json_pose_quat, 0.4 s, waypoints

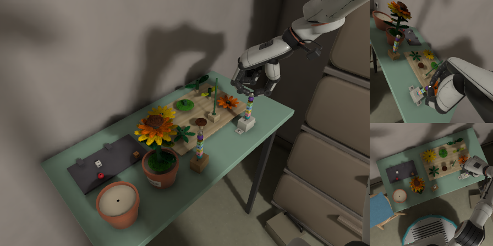R 521 -407 892, 0 0 -100, 84 54 0, 0, tips 24 51 155, 27 80 157, 9 63 99, -14 59 88, -31 58 80. Base. Camera 156 181 1368, 57 -48 -67, -65 -76 -2
{"arm": {"position": [0.521, -0.407, 0.892], "rotation": [0.002, 0.481, 0.877, -0.001], "gripper": 0.000, "thumb": [0.024, 0.051, 0.155], "index": [0.027, 0.080, 0.157], "middle": [0.009, 0.063, 0.099], "ring": [-0.014, 0.059, 0.088], "little": [-0.031, 0.058, 0.080]}, "base": [0.000, 0.000, 0.000]}

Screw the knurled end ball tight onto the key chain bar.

{"arm": {"position": [0.521, -0.406, 0.891], "rotation": [0.003, 0.480, 0.877, 0.000], "gripper": 0.007, "thumb": [0.023, 0.046, 0.155], "index": [0.027, 0.085, 0.157]}}
